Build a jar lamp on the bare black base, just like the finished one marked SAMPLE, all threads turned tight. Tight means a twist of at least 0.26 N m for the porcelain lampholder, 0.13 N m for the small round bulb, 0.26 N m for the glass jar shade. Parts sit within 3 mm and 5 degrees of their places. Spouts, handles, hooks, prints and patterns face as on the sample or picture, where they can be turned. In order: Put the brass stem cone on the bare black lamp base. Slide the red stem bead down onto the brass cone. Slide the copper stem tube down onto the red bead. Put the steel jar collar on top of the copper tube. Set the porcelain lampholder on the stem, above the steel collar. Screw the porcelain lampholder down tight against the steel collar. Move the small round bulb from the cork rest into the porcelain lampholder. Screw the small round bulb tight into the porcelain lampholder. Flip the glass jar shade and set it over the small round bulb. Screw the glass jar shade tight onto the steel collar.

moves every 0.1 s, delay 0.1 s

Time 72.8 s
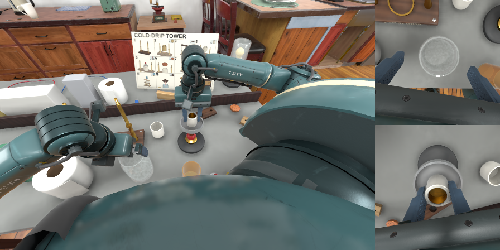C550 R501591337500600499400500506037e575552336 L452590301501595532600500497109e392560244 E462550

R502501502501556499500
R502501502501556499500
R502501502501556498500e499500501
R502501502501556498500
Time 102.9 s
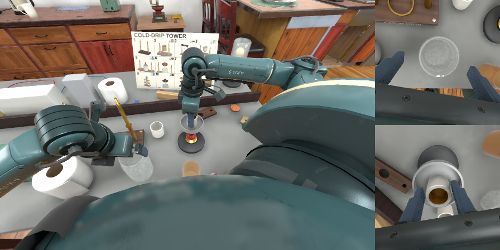C550 R501593338500600500482500402041e576547337 L452590301501595532600500497109e392560244 E462550

hold
R501500501500504500500
R501500501500523500500
R501501501500544500500
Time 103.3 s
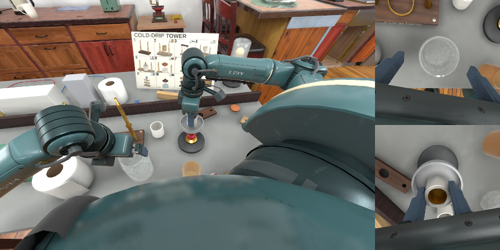C550 R501593338500600500481500402038e576547337 L452590301501595532600500497109e392560244 E462550

R501501501500555500500
R501502501501558500500
R501502501501558500500
R501503501501559500500
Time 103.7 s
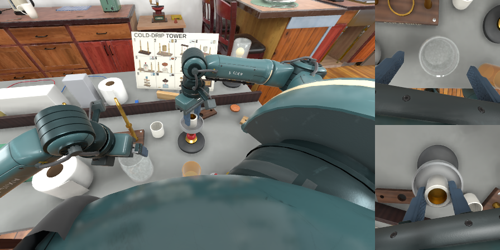C550 R501593338500600499423500436038e576548337 L452590301501595532600500497109e392560244 E462550

R501503501501558500500e501501499
R501504502501559500500
R501504502501559499500
R501505502501559499500
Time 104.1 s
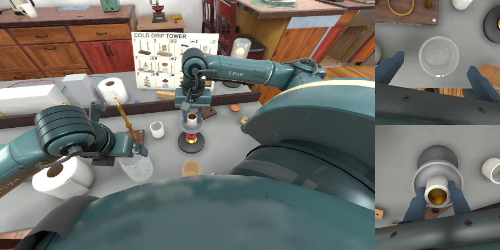C550 R501593338500600499401500513038e576549337 L452590301501595532600500497109e392560244 E462550

R501505502501559499500
R501506501501560499500
R501506501501560499500
R501507501501560498500
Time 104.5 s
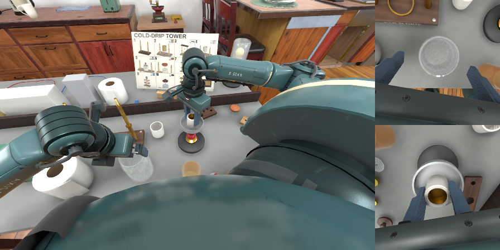C550 R501593338499600499441500580038e576550337 L452590301501595532600500497109e392560244 E462550

R501507501501560498500e500503500
R502508501501560498500e499501500
R502508501501560498500
R502509502500560498500
